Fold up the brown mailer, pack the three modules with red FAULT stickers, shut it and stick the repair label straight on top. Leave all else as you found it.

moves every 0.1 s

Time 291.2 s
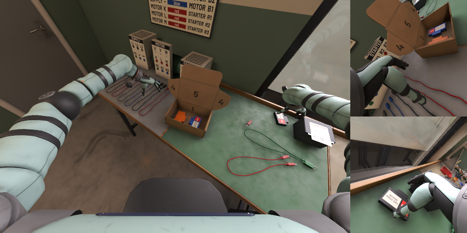C553 R661633350505598518597500475076t512495605i518583606m503583605e618559281 L466614378500600500406500466080t513510603i517411604m503411605e415564305 E500550

R500521499t500502500i500499500m500498500
R499520498t501505501i500498501m500499500
R499517498t500501500i500499500m500498500
R499509498t500504500i500496500m500495500
R498502499i500492499
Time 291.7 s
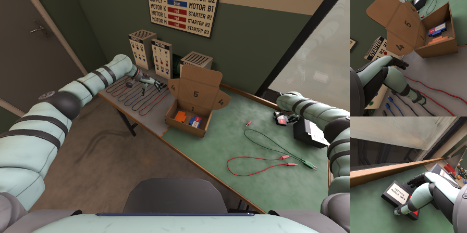C553 R661642350505598518597500475068t513499605i518580606m503580605e614567284 L466614378500600500406500466080t513510603i517411604m503411605e415564305 E500550

R498498499501500500500i500498500m500495500
Rt500503500i500498500m500495500
Rt500504500i500498500
Ri500497500m500499500
Rt501511500i500493500m500497500
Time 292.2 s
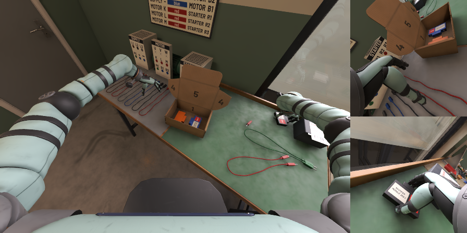C553 R661642350505598518597500475058t513504605i518575606m503576605e614567284 L466614378500600500406500466080t513510603i517411604m503411605e415564305 E500550

Rt501518499i500488499m500494499
Rt501520498i499486499m500493499
Rt501520498i499485499m500492499
R499498498t501521498m500492500
Ri500485499
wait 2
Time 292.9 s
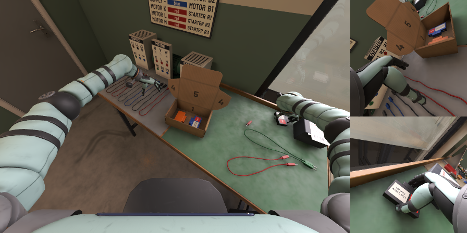C553 R661642350505598518597500475055t513506605i518573605m504574605e614567283 L466614378500600500406500466080t513510603i517411604m503411605e415564305 E500550

R499496499
R499492499
R499486498
R499481498
R498486498
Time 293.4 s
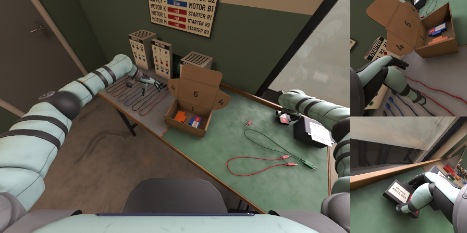C553 R661638350505598518597500475055t513506605i518573605m503574606e616563282 L466614378500600500406500466080t513510603i517411604m503411605e415564305 E500550

R498493499
hold
hold
hold
hold
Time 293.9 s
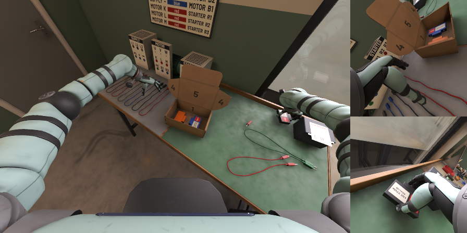C553 R661637350505598519597500475055t513506605i518573605m503574606e616563282 L466614378500600500406500466080t513510603i517411604m503411605e415564305 E500550

hold
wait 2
R494477497500499500500e507483496
R489458496500498500500
R485458494500497500500
R481466492500496500500
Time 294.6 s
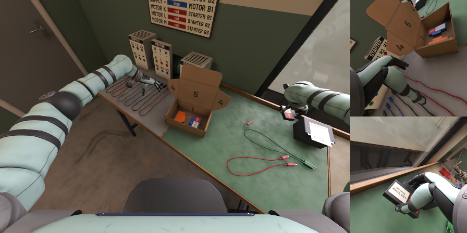C553 R657625349504598519597500477055t513506605i518573605m503574606e621553277 L466614378500600500406500466080t513510603i517411604m503411605e415564305 E500550

R475476490500494500500
R468486488500492500500
R461491483500490500500
R454491479499488501500
R448492477499486501500
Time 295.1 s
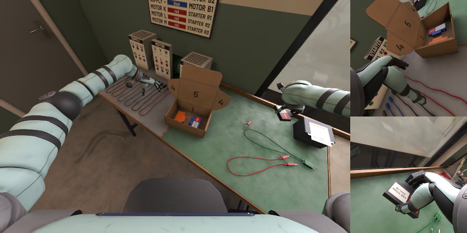C553 R638617342502598519600499494055t513506605i518573605m503574606e627544267 L466614378500600500406500466080t513510603i517411604m503411605e415564305 E500550

R443493476500484501500
R438494475500483501500
R436495476499483500500e499495501 Le502500501
R435495479499482500500
R434495481499482501500
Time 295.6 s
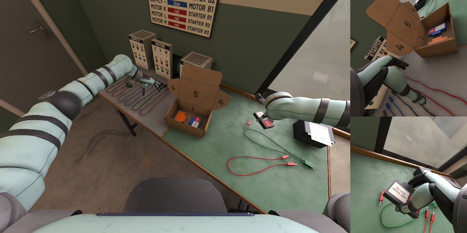C553 R606615330496598519597499525055t513506605i518573605m503574606e628540265 L466614378500600500406500466080t513510603i517411604m503411605e415564306 E500550

R435497486499482501500e496526513
R437497490500482500500e495554511
R442498495500483501500e489562512
R445498501500484501500e482548520
R445498506500485500500e475532529
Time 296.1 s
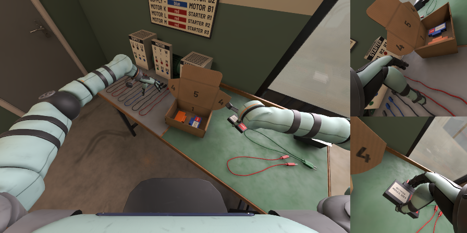C553 R573614326490598516584500555055t512506605i518573605m503574606e623563273 L466614378500600500406500466080t513510603i517411604m503411605e415564306 E500550

R443498509500484500500
R443498510500484501500
R444498510500484501500
R444499516501483500500
R444501522501482500500
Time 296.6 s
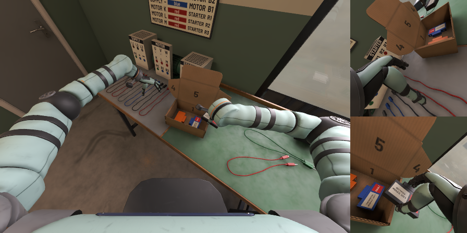C553 R542615333486598512563500577055t512506605i518573605m503574606e605573289 L466614378500600500406500466080t513510603i517411604m503411605e416564305 E500550

R447505529500482501500
R453509533500483501500
R466514525501488501500
R481520513501494501500
R491528505
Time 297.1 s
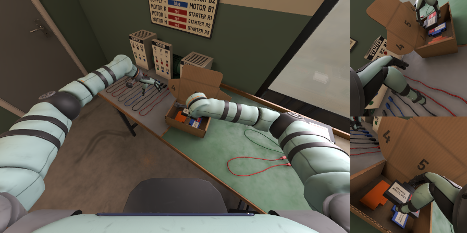C553 R521622347484598507542500591055t513506605i518573605m503574606e589580297 L466614378500600500406500466080t513510603i517411604m503411605e416564305 E500550

R497533502
R500529500
R501520499t501519498i499487499m500493499
R501512499t501516499i499489500m500494499
R501506499t501511499i499492500m500496499e500500501
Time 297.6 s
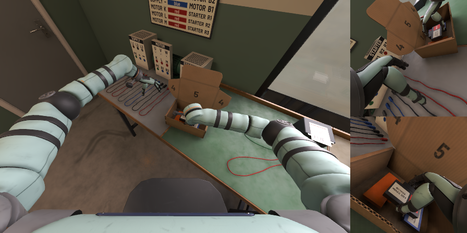C553 R519636348483598508542500591055t513506605i518573605m503574606e586586295 L466614378500600500406500466080t513510603i517411604m503411605e416564305 E500550

Rt500504500i500497500m500498500
Rt500499500i501500500m500501500
Ri501501500
Rt500499500i500502500m500502500
Rt500499500i500503500m500503500
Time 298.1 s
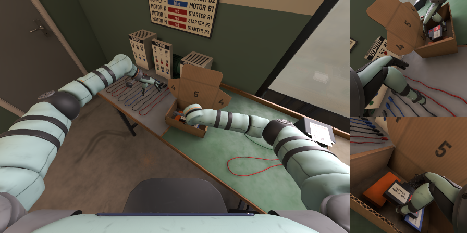C553 R519636347483598508542500591059t512503605i518575606m503575605e586585295 L466614378500600500406500466080t513510603i517411604m503411605e415564305 E500550

Rt500495500i500505500m500505500
hold
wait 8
R501499499
hold
R501499498
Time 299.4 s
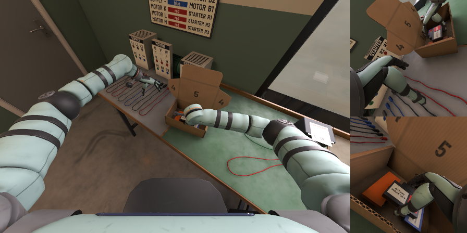C553 R519636348483598508542500591069t512498605i518580606m503580605e586585295 L466614378500600500406500466080t513510603i517411604m503411605e416564305 E500550

hold
hold
hold
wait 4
R500487499i500501500m500501500
R500476499t500499500i500502500m500502500
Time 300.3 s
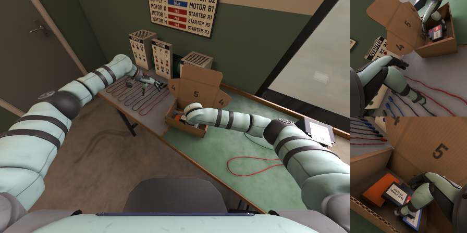C553 R520633347483598508542500591069t512498605i518580606m503580605e587585295 L466614378500600500406500466080t513510603i517411604m503411605e416564305 E500550

R500472499
R501470499t500498500i500502500m500502500
R500471499
R502473497500499500500i499500500e504486505
R514478487500494498500e520485497
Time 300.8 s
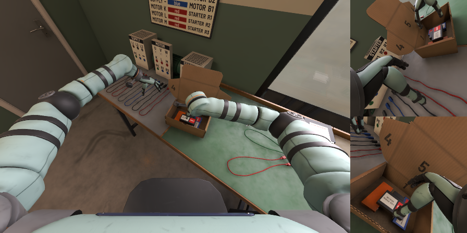C553 R521619346483598508540500591074t512496605i518582606m503582605e589579297 L466614378500600500406500466080t513510603i517411604m503411605e416564305 E500550

R529483476500487497500t500501500i500498500m500499500e537485486
R545487467500481495500t500505501
R557490462500476494500t500502500m500498500
R561493468499475494500t500504501i500498501m500499500
R561497478499476494500t500508501i500495501m500497500
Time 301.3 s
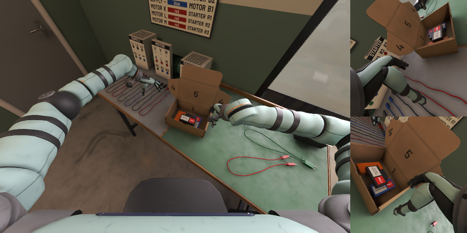C553 R548614330491600503502498600068t512500605i518580606m503581605e617567279 L466614378500600500406500466080t513510603i517411604m503411605e415564306 E500550

R563500487499476494500t500499500i499500500m501500500
R564500491499477494500t500504500i500497500m500498500
R556499494500481494500t500496499i500503499
R544498496500485496500t501500500i500501500
R524498498500491498500t501508500i500495500m500495500
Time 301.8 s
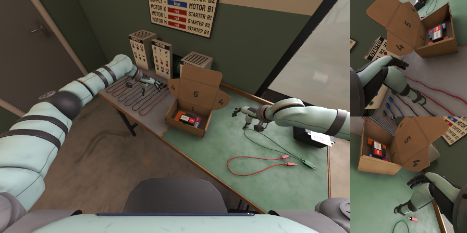C553 R577614327499600500467499594065t513501605i518579606m503579605e632545254 L466614378500600500406500466080t513510603i517411604m503411605e415564306 E500550

R507498499t500499500i500499500m500499500
R500499499t500506500i500495500m500497500
Rt500494499i500503499m500502500
Rt500496499
hold
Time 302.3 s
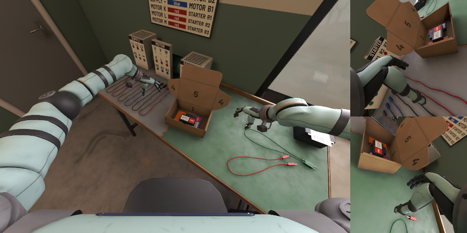C553 R578614327500600500466500594064t513502605i518578605m503578605e632544253 L466614378500600500406500466080t513510603i517411604m503411605e415564306 E500550

R498499498
hold
R498499499
hold
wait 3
L498498498 B500500499
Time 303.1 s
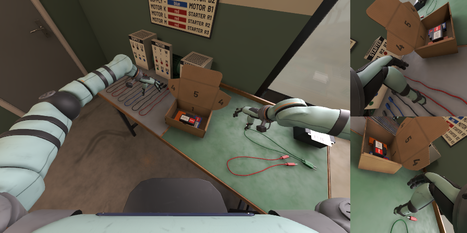C553 R578614326500600500466500594065t513500604i518578605m503578605e632544253 L466614378500600500406500466080t513510603i517411604m503411605e415564306 E500550

R499498500500499500500 L497498498 B500501498
R498498501 L496499497500499500500 B500502496
R496498502500499500500 L495499497500498500500 B500502494
R495498503500498499500 L494499496 B500503492
R496499504500498499500 L492499496500498500500 B501504490
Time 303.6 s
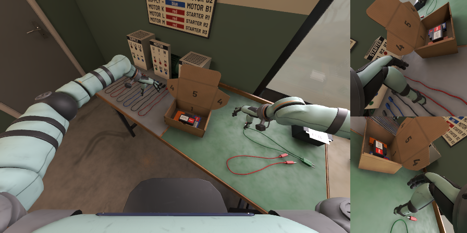C553 R577614328500600500464500593065t513500604i518578605m503578605e632545254 L464614377500600500406500465080t513510603i517411604m503411605e413564305 E500550

R495499505500498500500 L491498496500498500500 B501505488
R495498506500497500500 L491498495500498500500 B500505487
R494498506500497500500 L489498494500497500500 B500505486
R493498506500497500500 L489498493500496500500 B501506484
R494498507500497500500 L488499493500496500500 B501507482
